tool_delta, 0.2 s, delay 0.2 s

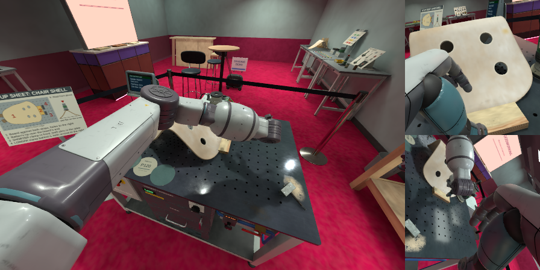R 518 270 168, 12 87 48, -68 -28 68, 64, tips 22 16 153, 30 100 154, 6 100 155. L 157 509 586, -9 87 48, 94 23 -25, 44, tips 21 -14 153, 21 -103 155, 9 -54 92. Base. Head 14 40. Camera 1493, 0 65 76, 100 0 0

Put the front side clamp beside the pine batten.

R500500499500500500501t500500500i500500500m500500500 L509488495499499503505t500505500i500496500m500500500 B500500500
